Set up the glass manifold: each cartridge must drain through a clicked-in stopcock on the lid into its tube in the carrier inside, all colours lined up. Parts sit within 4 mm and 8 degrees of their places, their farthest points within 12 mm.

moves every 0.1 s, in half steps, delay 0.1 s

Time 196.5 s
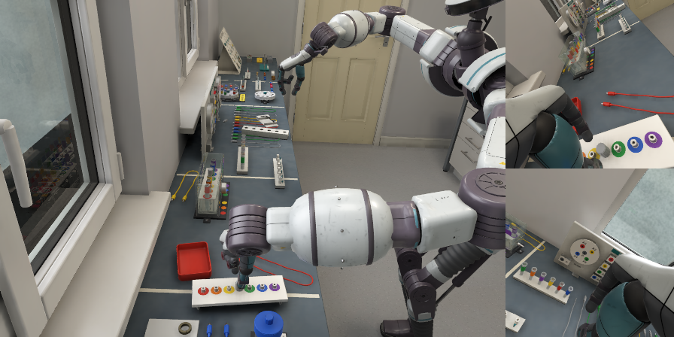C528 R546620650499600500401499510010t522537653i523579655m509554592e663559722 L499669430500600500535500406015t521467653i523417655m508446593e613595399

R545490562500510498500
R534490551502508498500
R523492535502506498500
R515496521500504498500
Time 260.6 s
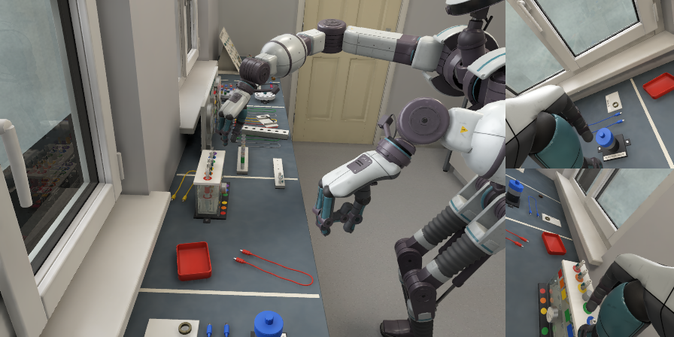C528 R490641564487599498439491421011t521536653i523580655m508554593e584568668 L549616410500600500596500527015t522466653i523417655m509446593e683569380

R589562534508502508500
R591562534508502506500
R595562534508502506500
R596560536508504508500e546536554
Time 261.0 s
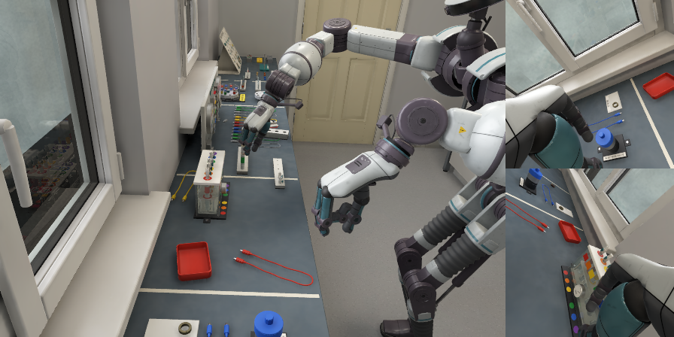C528 R509654572481598504439492421011t521536653i523580655m508554593e593569681 L548616410500600500596500527015t522466653i523417655m509446593e683569380

R593560534508502508500
R583556533508502506500
R575554529508502506500
R561546522506502504500
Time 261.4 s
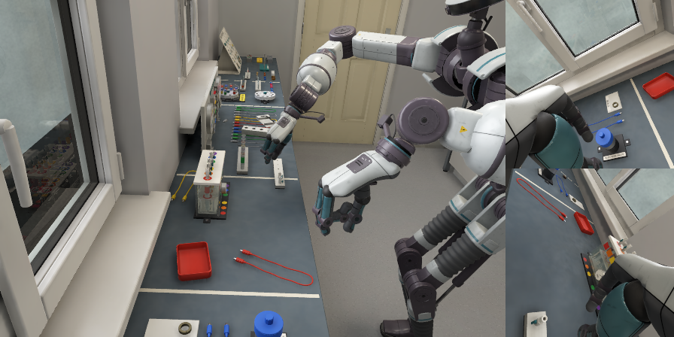C528 R528665579476597510438492422011t521536653i523580655m508554593e603578692 L548616410500600500596500527015t522466653i523417655m509446593e683569380

R547538516506502504500
R526530509e510516508
R512526504
R502516500
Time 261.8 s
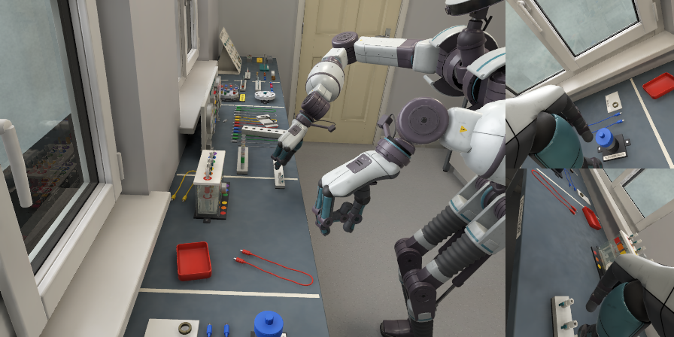C528 R536672582473595514437493423011t521536653i523580655m508554593e609585696 L548616410500600500596500527015t522466653i523417655m509446593e683569380

hold
R500500500
hold
R500502500
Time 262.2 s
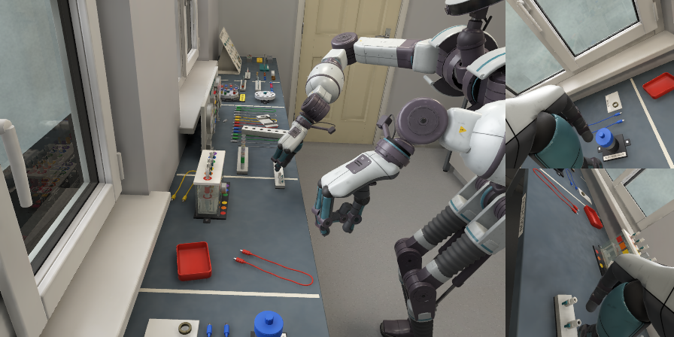C528 R537674582474595514437494423011t521536653i523580655m508554593e609586696 L548616410500600500596500527015t522466653i523417655m509446593e683569380

R500516500500498500500
R498528502500496502500
R498534502
R500532502
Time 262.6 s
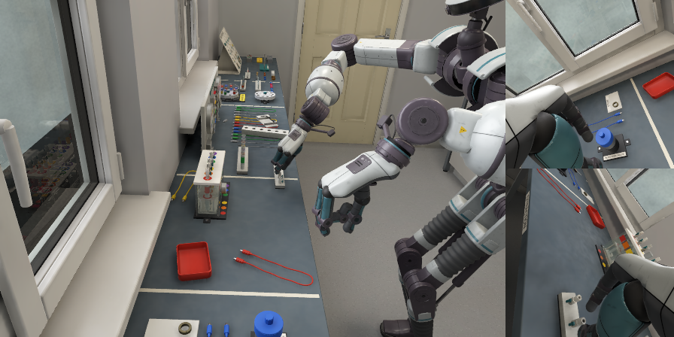C528 R536677583473595513438493422011t521536653i523580655m508554593e609587696 L548616410500600500596500527015t522466653i523417655m509446593e683569380

R502520500
hold
hold
R500502500i500497500
